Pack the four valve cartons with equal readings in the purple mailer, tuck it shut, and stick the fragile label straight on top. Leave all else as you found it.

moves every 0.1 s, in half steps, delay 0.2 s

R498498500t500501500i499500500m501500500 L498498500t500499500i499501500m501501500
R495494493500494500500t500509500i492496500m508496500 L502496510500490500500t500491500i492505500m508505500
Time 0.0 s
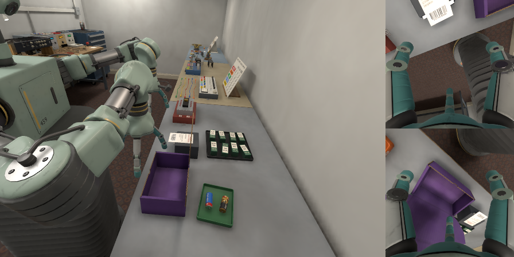C532 R468596362500600500490500599142t500418647i571541647m429541647e456553295 L463592432500600500510500401142t500582647i571459647m429459647e435542496

R492488485500484500500t500512500i490494500m510494500 L510496528500476500500t500488500i490506500m510506500
R486480472500470500500t500511500i491494500m509494500 L517492549500458500500t500489500i490506500m510505500
R479474462500460500500t500508499i491495499m509495499 L525488564500444500500t500492500i491505500m509505500
R476468456500454500500t500506500i491495500m509495500 L527486575500434500500t500494500i490505500m510505500
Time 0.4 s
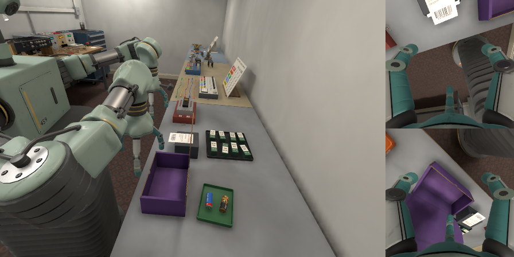C532 R467594359500600500477500597123t500431647i560535647m440535647e454551293 L466591438500600500528500404123t500570647i560465647m440465647e434542498

R475466454500452500500t500505500i491495500m509495500 L528486579500430498500t500495500i491505500m509505500
R475466452500452500500t500506500i490494500m510494500 L528486579500430498500t500495500i496502500m503502500
R475468452500452500500t500507500i490494500m510494500 L528484579500430500500t500493500i497502500m503502500
R475468452500452500500t500508500i490494500m510494500 L530484579502432500500t500501500i495503500m505503500
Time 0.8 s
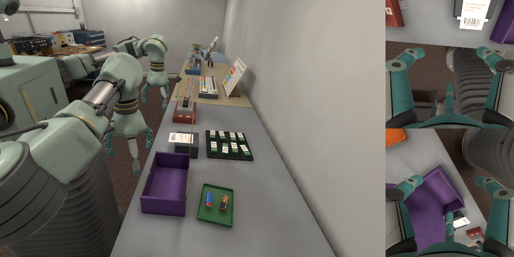C532 R463589350500600500449500586101t500438647i549528647m451528647e448546284 L471589452500600499567500426106t500563647i552470647m448470647e428543505

R475468454500452500500t500508500i490494500m510494500 L530484579502432500500t500492501i482510499m518510499
R475466454500452500500t500508500i490494500m510494500 L528486579502432500500t500498500i500500499m500501500
R475466454500452500500t500508500i490494500m510494500 L528486579500430500500t500489500i492505500m508505500
R475466452500452500500t500508500i489494500m511494500 L528486579500430498500t500501499i509495500m491495500
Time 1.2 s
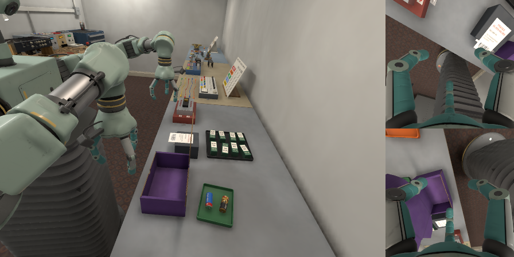C532 R459584342500600500428500569080t500446647i539523647m461523647e441542276 L476587466500600500590500457086t500557648i541476647m458476647e423542510

R475468452500452500500t500511500i489494500m511494500 L528484579500430498500
R475468452498450500500t500512500i489494500m511494500 L528484579502432500500
R475468454498450500500t500512500i495497500m505497500 L531484577502432500500
R476470458500456500500t500512500i496497500m504497500 L529486577502432500500
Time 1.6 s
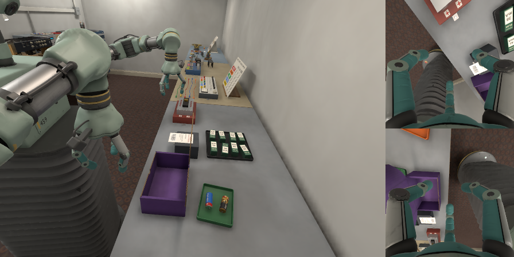C532 R455578333500600500410500543053t500458647i527516647m473516647e433538269 L482584481500600499600500501098t500558647i549472647m451472647e421542512

R479474464500464500500t500509500i499499500m501499500 L529486577500432498500
R486480474500474500500t500506498i489494496m511494496 L526486571500438498500
R490488484500482500500t500504500i499500500m501499500 L521488560500446500500
R495492493t500505499i494496498m506496498 L516490543502462500500
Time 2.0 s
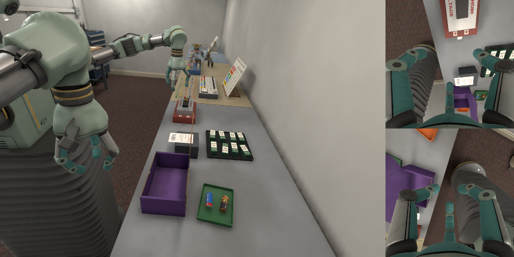C532 R452573326500600500402500520038t500470646i522513646m478513646e426536264 L488582495500600499590500543100t500558647i550471647m450471647e421541511

R496496497t500511497i489494495m511494495 L510494528502476500500
Rt500501500i500500499m500501500 L504494513
Ri506504502m494504502 L499496504500496498500
hold
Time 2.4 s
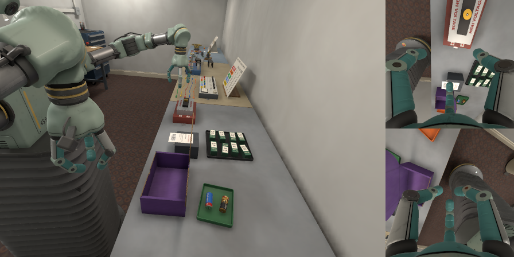C532 R451573325500600500401500516022t500477645i514508643m486509644e425536264 L491581501499600500580501560100t500558647i550471647m450471647e423540509

Rt500498501
Ri502501501
hold
hold
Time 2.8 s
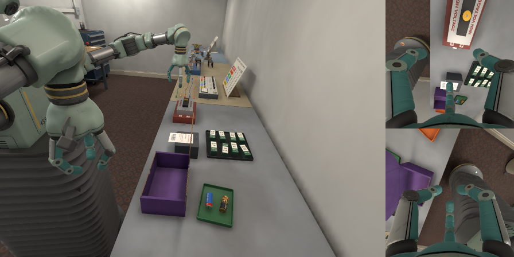C532 R451573325500600500401500516036t500474646i522513647m478513646e425536264 L491581501500600500580500560100t500558647i550471647m450471647e422540510

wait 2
R496496499 L494496499
hold
R496496499
L496496499
hold
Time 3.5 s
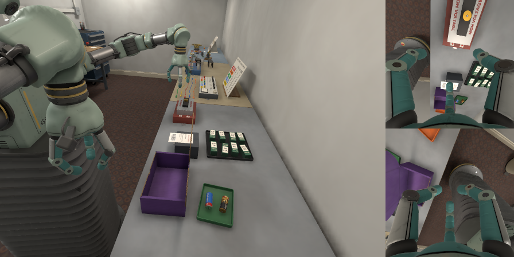C532 R451572325500600500401500516036t500474646i522513647m478513646e425536264 L490581501500600500580500560100t500558647i550471647m450471647e422540510

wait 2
R496504499 L498504500e507512495
R496516499e504518503 L498518500e509526493
R498534500e504534503 L496536499e509542493
R498548500e504548503 L496546499e507552495
R498552500e506552503 L498550500e507554495
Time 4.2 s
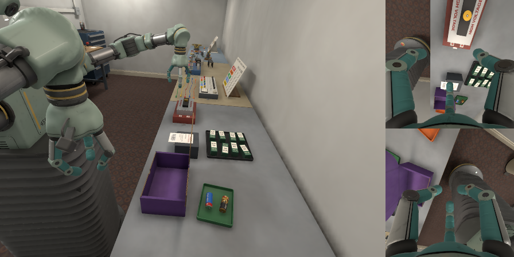C532 R451575325500600500401500516036t500474646i522513647m478513646e425539264 L490583501500600500580500560100t500558647i550471647m450471647e422544510

R498546500e506548503 L498546500e507548495
R498532500e503536505 L498532500e507536493
L496514499
hold
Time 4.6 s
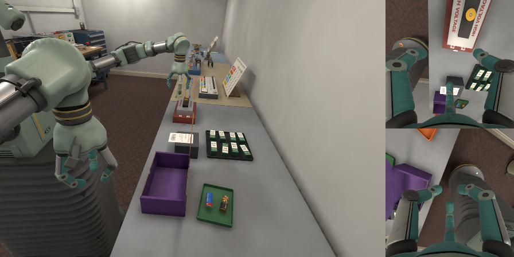C532 R451584325500600500401500516036t500474646i522513647m478513646e425548264 L490593501500600500580500560100t500558647i550471647m450471647e422553510

L496494497500500500500
hold
L498500500
hold
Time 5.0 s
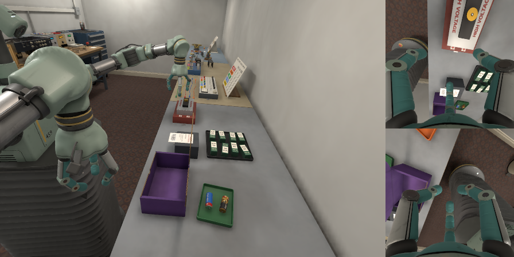C532 R451585325500600500401500516036t500474646i522513647m478513646e425549264 L490593501500600500580500560100t500558647i550471647m450471647e422553510

B500501499
B502506492
B504514480
B507523466
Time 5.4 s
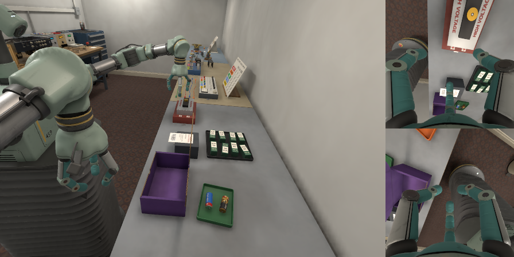C532 R451585325500600501401500516036t500474646i522513647m478513646e424549264 L490594501500600500580500560100t500558647i550471647m450471647e423554510

L499502506 B510532455
B513540445
B516545436
B518549429
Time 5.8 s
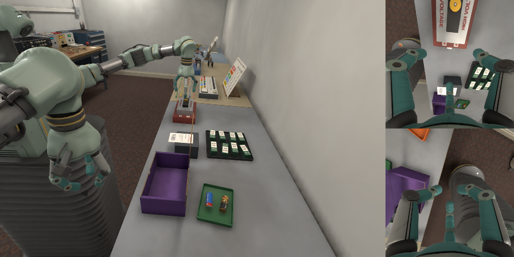C532 R446585326500600501404500527036t500474646i522513647m478513646e411549270 L504593497500600500586500551100t500558647i550471647m450471647e441554514

B519552425
B519554422
B519554422
B519552425
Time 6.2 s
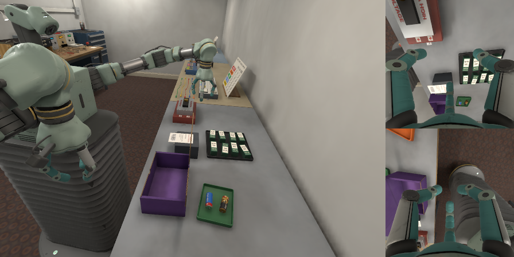C532 R437585331500600500412500547036t500474646i522513647m478513646e390549284 L530594486500600500595500531100t500558647i550471647m450471647e473554515

B518549430
B516545436
B513539444
B510531454
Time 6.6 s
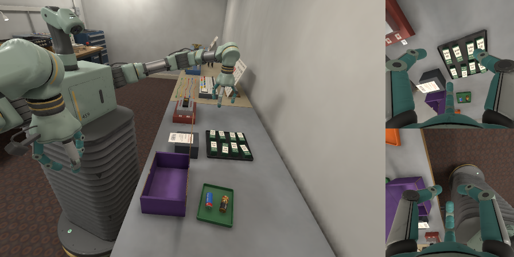C532 R429585339500600500424500565036t500474646i522513647m478513646e373549301 L554594469500600500600500510100t500558647i550471647m450471647e504554510

B507523466
B505515478
hold
hold
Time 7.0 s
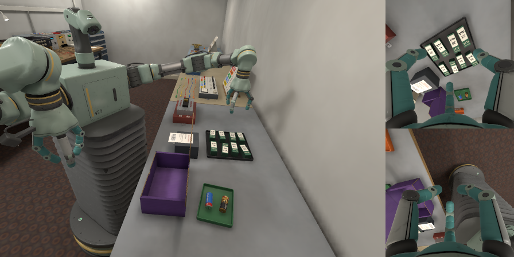C532 R425585343500600500433500574036t500474646i522513647m478513646e366549311 L566594456500600500600500497100t500558647i550471647m450471647e518553504

hold
hold
hold
hold
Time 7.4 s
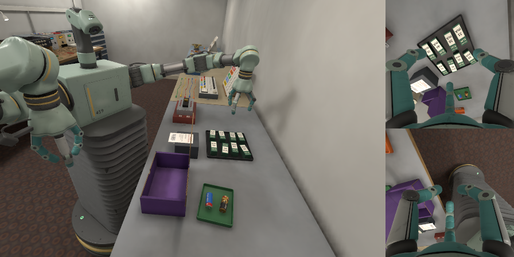C532 R425585342500600500433500574036t500474646i522513647m478513646e366549311 L566593455500600500600500496100t500558647i550471647m450471647e518554504

hold
hold
hold
L485510502t500494500i496502500m503502500
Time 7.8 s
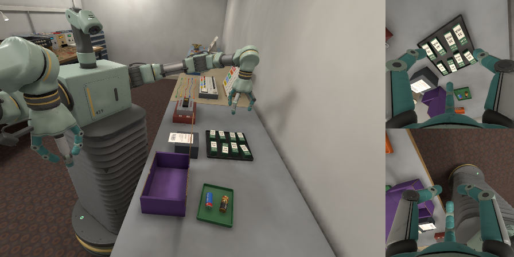C532 R425585343500600500433500574036t500474646i522513647m478513646e366549311 L566594455500600500600500496100t500558647i550471647m450471647e518554504

L474526506500502500500t500486500i490506500m510506500
L459546510500504500500i490506500m510506500
L449556511500506500500t500492500i490506500m510506500
L443560510500506500500t500491500i490506500m510506500
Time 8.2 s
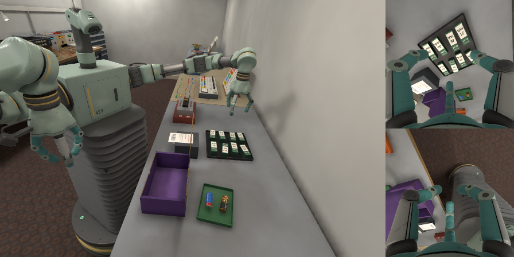C532 R425585343500600500433500574036t500474646i522513647m478513646e366549311 L562598456500600500600500495082t500547647i543475647m457475647e518557509

L443560510500506500500t500490500i490506500m511506500
L443560510500506500500t500496499i496503499m505502499
L443560510t500488497i485509496m515508496
L443560510498506501500t500498500i498501500m502501500
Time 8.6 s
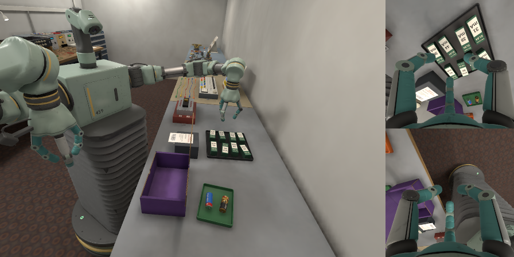C532 R425585343500600500433500574036t500474646i522513647m478513646e366549311 L552610457500600500600500491059t500537647i533481647m467481647e517566517

L445560509t500490498i489506497m511507497
L449552509500506500500t500502502i504497502m496498502
L460542507t500502501
L474526506
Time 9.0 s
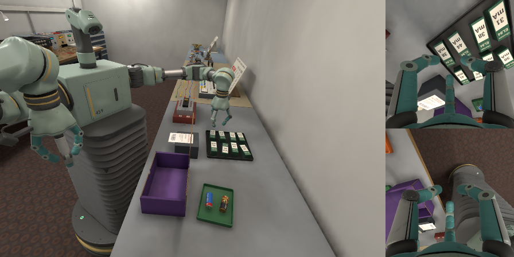C532 R425585343500600500433500574036t500474646i522513647m478513646e366549311 L542621459500600500599500488042t500530645i525486645m475486645e516573524

L483514503
hold
hold
L498498501
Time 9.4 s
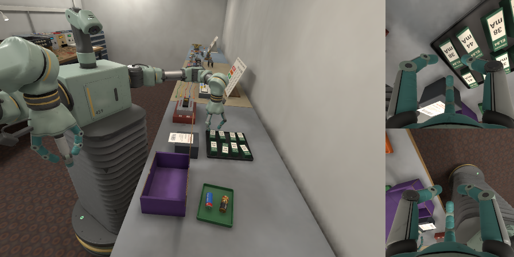C532 R425585343500600500433500574036t500474646i522513647m478513646e366549311 L538625460501600500599499487053t500534647i530483647m470483647e515575525

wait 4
L497520499499502503500
L495540499
L495548499
L497538499
